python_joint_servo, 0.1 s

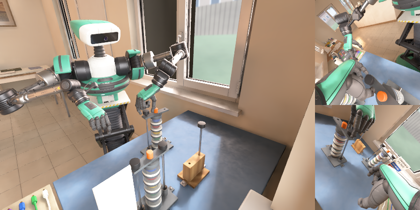R joints 75 53 -65 125 65 -70 29, 453 -74 214, 1 0 -100, 76 64 1, 49, tips 15 3 124, 15 90 125, 6 44 75, -10 40 66, -22 39 59. L joints 126 55 -118 103 138 -62 -62, 449 138 255, -1 0 -100, 10 99 0, 26, tips 15 -18 124, 15 -75 125, 6 -44 74, -10 -40 66, -22 -40 58. Torso joints 246. Base. Camera 1095 -56 583, -85 33 -41, 38 92 -5
right.servo_j([1.304, 0.924, -1.141, 2.174, 1.126, -1.218, 0.502])
right.gripper.move(0.049)
right.move_thumb(0.015, 0.003, 0.124)
right.move_index(0.015, 0.090, 0.125)
right.move_middle(0.006, 0.044, 0.075)
right.move_ring(-0.010, 0.040, 0.066)
right.move_little(-0.022, 0.039, 0.059)
left.servo_j([2.199, 0.952, -2.062, 1.798, 2.409, -1.091, -1.090])
left.gripper.move(0.026)
left.move_thumb(0.015, -0.018, 0.124)
left.move_index(0.015, -0.075, 0.125)
left.move_middle(0.006, -0.044, 0.074)
left.move_ring(-0.010, -0.040, 0.066)
left.move_little(-0.022, -0.040, 0.058)
torso.move(0.246)
base.move(0.000, 0.000, 0.000)

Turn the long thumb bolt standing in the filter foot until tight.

right.servo_j([1.304, 0.924, -1.141, 2.174, 1.125, -1.219, 0.503])
right.move_ring(-0.010, 0.040, 0.065)
right.move_little(-0.021, 0.039, 0.059)
left.servo_j([2.316, 1.057, -2.152, 1.983, 2.194, -0.862, -0.593])
left.move_thumb(0.015, -0.019, 0.124)
left.move_little(-0.022, -0.040, 0.059)
